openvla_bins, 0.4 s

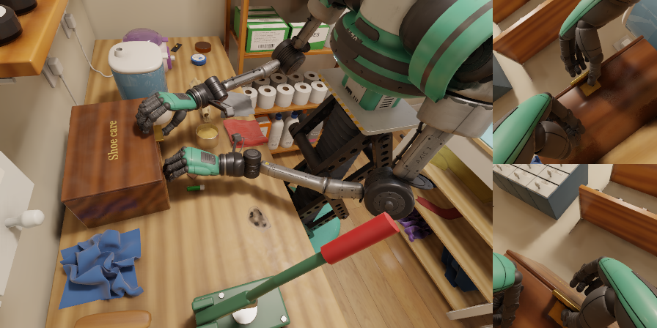R -243 -85 645, -65 76 7, -35 -22 -91, 36, tips 15 21 124, 21 72 125, 4 73 126, -13 73 122, -27 75 109. L -207 15 675, -84 40 36, 53 48 70, 0, tips 12 -45 121, 23 -52 126, 4 -53 126, -13 -50 121, -27 -53 110. Base. Camera 614, 10 -62 -78

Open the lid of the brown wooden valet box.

118 129 126 128 128 128 95 128 128 128 128 128 128 128 128 128 128 128 128 128 128 128 116 129 125 128 128 128 0 128 127 128 128 128 128 128 128 128 128 128 128 128 128 128 128 128 128
